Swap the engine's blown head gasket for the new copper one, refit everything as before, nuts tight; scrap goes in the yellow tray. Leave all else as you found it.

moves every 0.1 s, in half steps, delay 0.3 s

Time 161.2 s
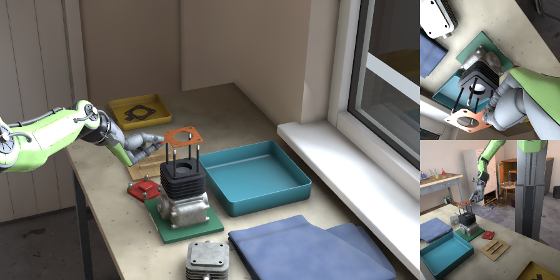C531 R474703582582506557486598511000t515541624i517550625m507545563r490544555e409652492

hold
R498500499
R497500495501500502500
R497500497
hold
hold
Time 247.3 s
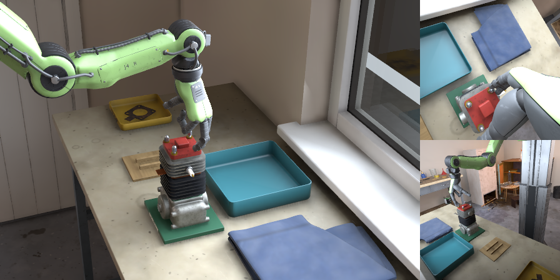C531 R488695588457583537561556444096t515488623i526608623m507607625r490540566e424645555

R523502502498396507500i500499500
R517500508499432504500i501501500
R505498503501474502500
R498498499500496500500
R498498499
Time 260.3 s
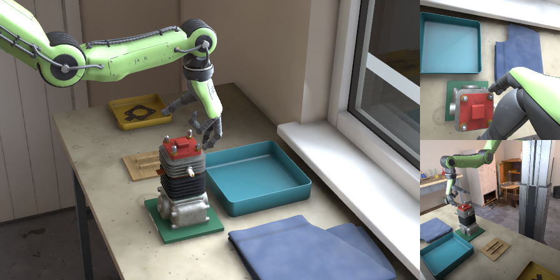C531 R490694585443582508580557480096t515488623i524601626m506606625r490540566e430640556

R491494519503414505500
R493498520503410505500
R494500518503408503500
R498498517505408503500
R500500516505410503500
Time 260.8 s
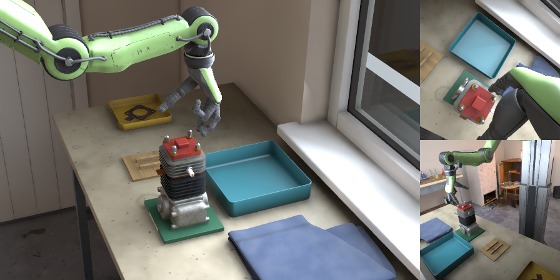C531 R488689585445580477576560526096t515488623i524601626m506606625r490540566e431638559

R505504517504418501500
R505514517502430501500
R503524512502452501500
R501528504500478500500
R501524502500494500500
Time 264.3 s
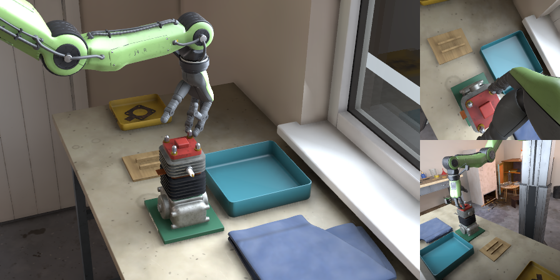C531 R486694589461580454551561561096t515488623i526603625m507608625r490540566e430638563

R501502512504384501500i498502499
R480502503506384498500i500502499
R474500486504394499500i501502499
R484498477500434500500
R503498479498484501500
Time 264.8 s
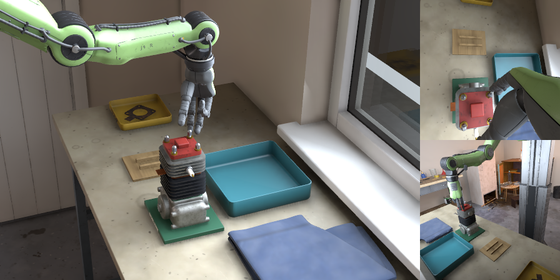C531 R491695589489581442514559580096t515488623i523603625m506607625r490540566e432633566

R510502491498542501500
R505502505498588501500
R502500508498610499500
R504500501497614497500m496499501
R504502491497616497500
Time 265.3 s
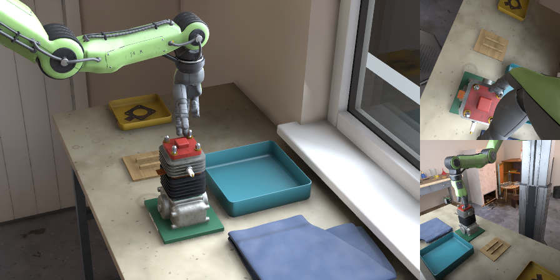C531 R488695586500581441498559581096t515488623i523601626m510606625r490540566e427639564

R502502485498602499500m496495501
R518500491498528499500i497504499m498498500
R536500496500446500500m500500499
R528502503502400501500i495502499m501501500
R503502510504386501500
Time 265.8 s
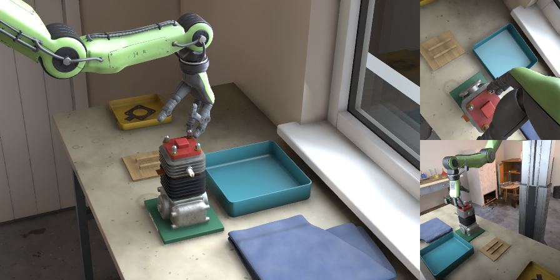C531 R486695589453580462563560550096t515488623i529605625m506606626r490540566e429639562

R482500503504384501500i500501499
R472498489504394499500
R484500479501434498500i501503499
R501500479498484499500
R510500489496542501500
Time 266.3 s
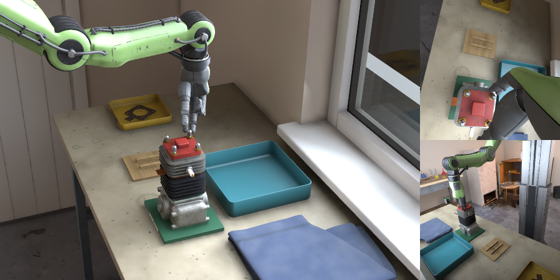C531 R489695589501581441498559581096t515488623i523602625m506607625r490540566e430636566

R505502503497586503500
R504500507498608499500
R504500499497616497500
R503502489495616497500m496497500
R500502485498602499500m497495501
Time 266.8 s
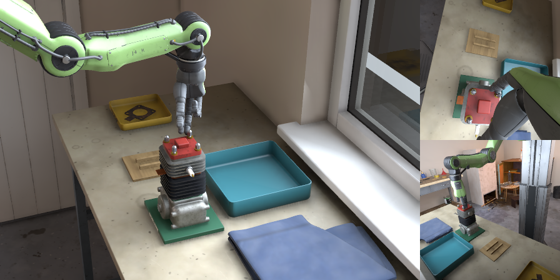C531 R487695587488580441514560579096t515488623i523604625m510608625r490540566e428638564

R519500493498528499500m499499500
R535502499500446500500
R525502508502398501500i497498501m501501500
R500502515504384501500i499501500
R480500503504382501500
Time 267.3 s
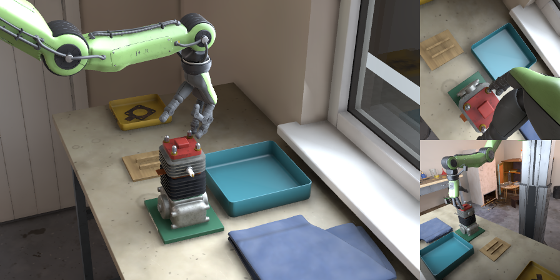C531 R488694588457580458557560555096t515488623i524606624m506606625r490540566e430637563

R472498487504392499500i501501500
R484498477501434498500
R503500479498484501500
R510502491496544501500
R505502505498588501500
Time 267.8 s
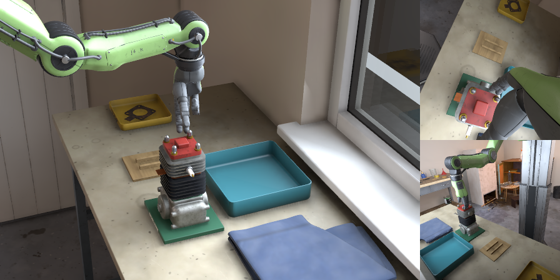C531 R488695588510581443485558580096t515488623i523605625m506607625r490540566e428639565

R502500508498608499500
R504498501498614499500m496500500
R504500491495616497500
R504502484498602499500m495495501
R517502493499526498500m498498501
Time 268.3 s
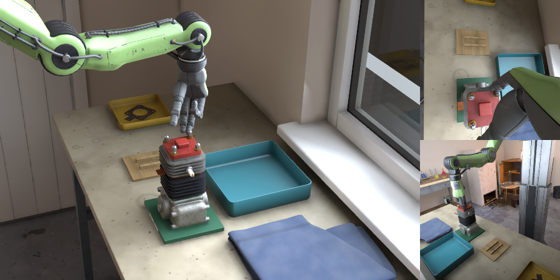C531 R486694588477580445530560574096t515488623i524606624m510609624r490540566e429638564

R532500502500446500500i496496501
R522500513502398501500i498497501m501501500
R501500518504392501500
R493502514504428501500i500501500
R497498503502472499500
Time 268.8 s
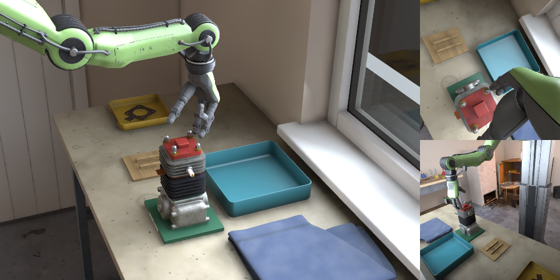C531 R490694588466580451546560565096t515488623i524605624m505606626r490540566e433634564

R499498498
hold
R498500501500494500500
R488500493500456500500
R477500483502422499500
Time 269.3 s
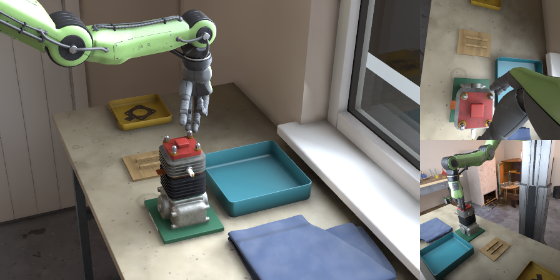C531 R490695590489581442514559580096t515488623i523606624m506607625r490540566e432634566

R484500477500438500500
R501500479498484499500
R508500490498542501500
R505502503498588501500
R504500507498610501500m499499500
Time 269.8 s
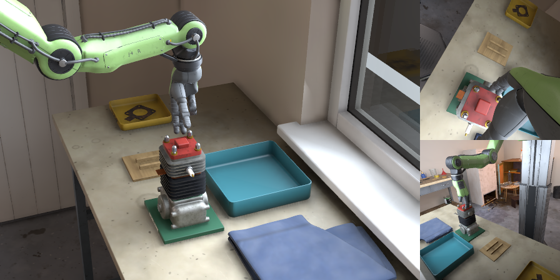C531 R488695586512581443482559579096t515488623i523606624m506607625r490540566e426640565

R504500501498614499500
R504500491497616497500
R502502485497602497500m496495502
R517500493498526499500m499498501
R532500502501444502500i497496501
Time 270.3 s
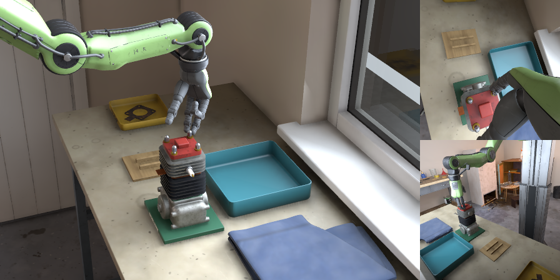C531 R486694588466580450545560566096t515488623i524606624m507609624r490540566e430637564

R523500515502398501500i499497501m501501500
R498502517504384501500
R480502503504384501500i500501500
R475500484504394499500
R486498477501434498500
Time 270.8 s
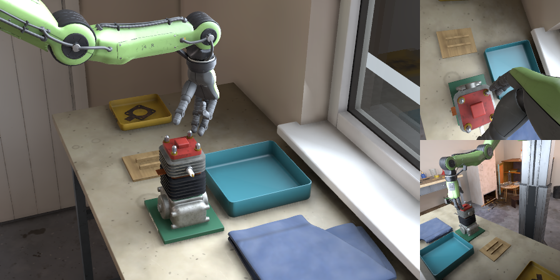C531 R491695589476580445530560574096t515488623i523605624m506606626r490540566e434632565

R501500479498484499500
R508500492496542501500
R503502505496586501500
R502500506498610499500m498499500
R504500501498616499500m497500500
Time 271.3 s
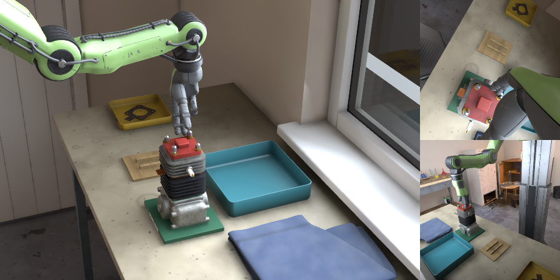C531 R489695585510581442487559580096t515488623i523606624m507607626r490540566e426640564

R506500490497616497500
R506502484498602499500m495495501
R519502493498528499500
R531502500501446502500m499499500
R520498513502398501500i499498501
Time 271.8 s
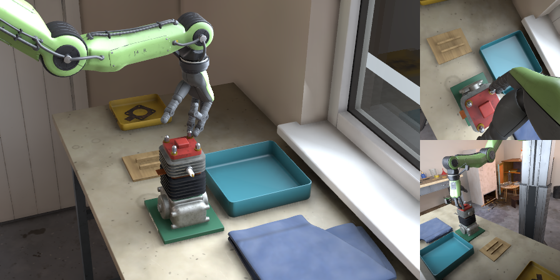C531 R486695588458580457557560556096t515488623i526608623m507607625r490540566e429638563

R499500519504384501500m501501500
R481502505506382500500
R475500484504394499500i501501500
R485500475501434498500
R501500479498484499500
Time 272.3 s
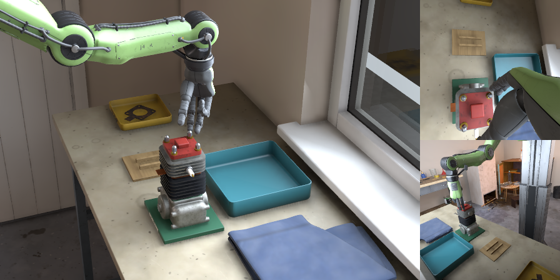C531 R490695590489581442514559579096t515488623i523605624m506606625r490540566e432633566

R508500492496542501500
R505500505496586501500
R502500508498608499500
R504500501497616497500m497499500
R504500491496616499500m496498501
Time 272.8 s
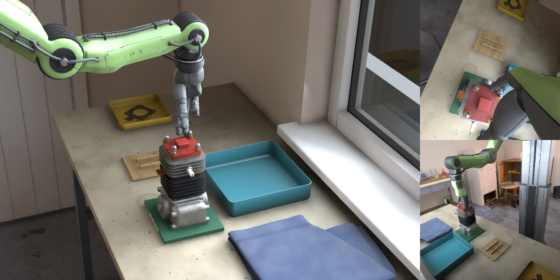C531 R488695586500581441498559581096t515488623i524605625m509607625r490540566e427639564

R502502485496602499500m496495501
R519500493499526498500i497500500
R533500499500446500500m499500500
R523500510502398501500i496498501m501501500
R500502515504384501500i499500500
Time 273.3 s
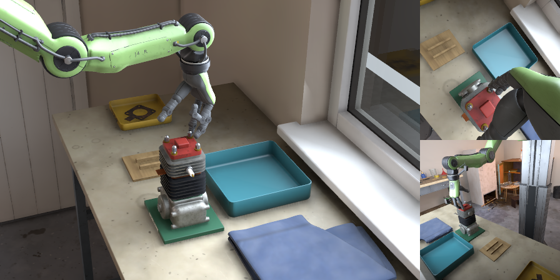C531 R486695588454579461561561551096t515488623i528608624m506606625r490540566e429638562

R480502503506384498500
R474500486504394499500i501500500
R484500477500434500500
R501500479498484501500
R508500492498542501500
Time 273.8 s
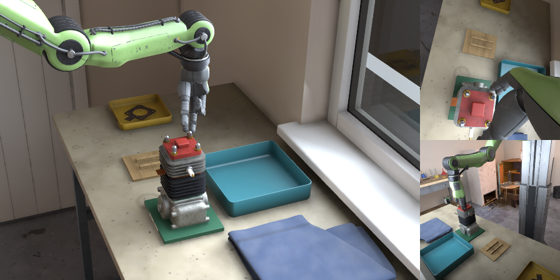C531 R490695589495581441506559581096t515488623i523606624m506606625r490540566e430636566

R505500505498586501500
R503500505498610499500
R504500501497616497500m497500500
R504500491497616497500m496498501
R503502487496602499500m495495501
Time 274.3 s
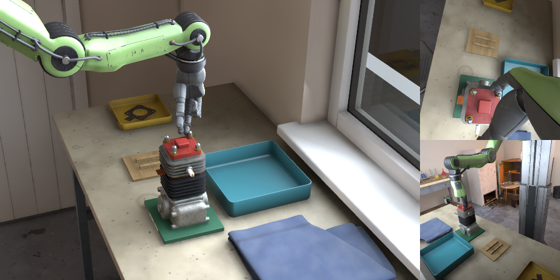C531 R488695587494580441506559580096t515488623i523605624m510606625r490540566e428639564

R519500493498526501500m498498501
R533500499500446500500
R522500513504398501500i498497501m501500500
R499502519504384501500i500499500
R481500505504382501500
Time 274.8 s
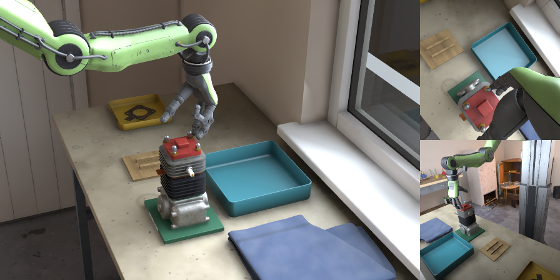C531 R488695588457580457557561556096t515488623i524607624m505606626r490540566e431637563

R473500484504394499500i501501500
R483500476501436498500
R501500479498484499500
R508500492496542501500
R505502505496586501500
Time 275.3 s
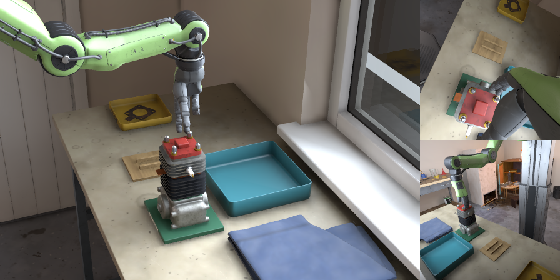C531 R488695588510581443486558580096t515488623i524606624m506606625r490540566e428639565

R504500507498608499500
R504500501497616497500m497500500
R504500491497618497500
R502502485496602499500m496496501
R517500493498526501500
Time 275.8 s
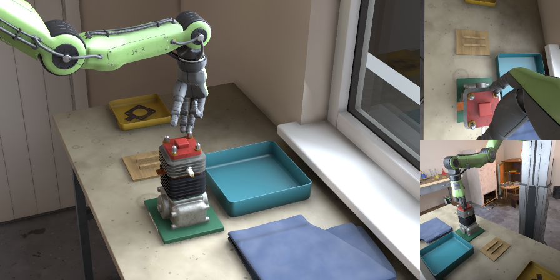C531 R487694588477580445530560574096t515488623i524606624m510609624r490540566e429638564

R533500501500444500500i496497501m499500500
R522500513504396501500i497497501m501500500
R501502518504390501500i499499500
R493500512504428501500
R497498503i501501500
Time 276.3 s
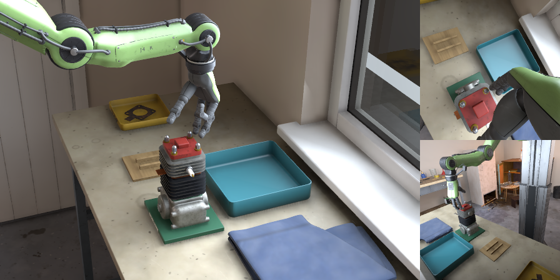C531 R490695588466580450546560565096t515488623i524606624m505606625r490540566e433634564

R499498498500496500500
hold
hold
R486500493502456499500
R475500484502418499500
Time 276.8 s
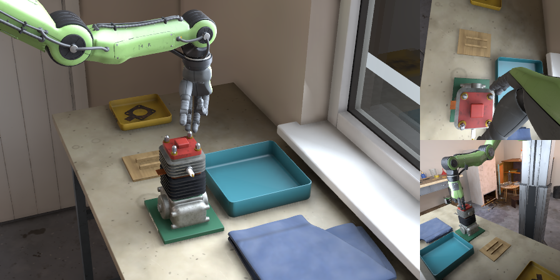C531 R491695590489581442514559580096t515488623i524606624m506606625r490540566e432634566

R482502478500436500500
R501500479498484499500
R508500490498544499500
R505502503498588501500
R502500508498608501500
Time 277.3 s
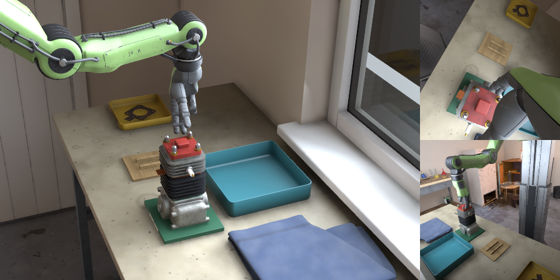C531 R488695587512581443482559579096t515488623i524606624m506606625r490540566e426640565

R504498501498614499500
R504500491495616497500m496498501
R502502485498602499500m495495502
R517502493499526498500m498498501
R533502501500444500500i496497501m499500500
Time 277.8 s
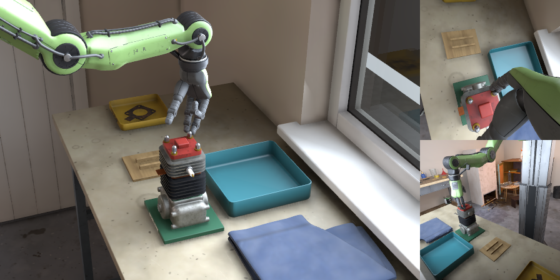C531 R486694588466580450545560566096t515488623i524606624m508609624r490540566e429638564

R522500513502396501500i498497501m501501499
R498500517504382501500i500499500
R478502504504384501500
R473500484504394499500i501501500
R486500477502434499500
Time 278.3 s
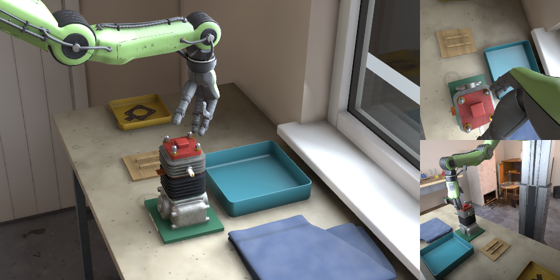C531 R491695589477580445530560574096t515488623i523605624m506606625r490540566e434632565

R501500479498484501500
R508500492498544501500
R505500505498588501500
R504498507498608499500
R506498500498614499500m497500501
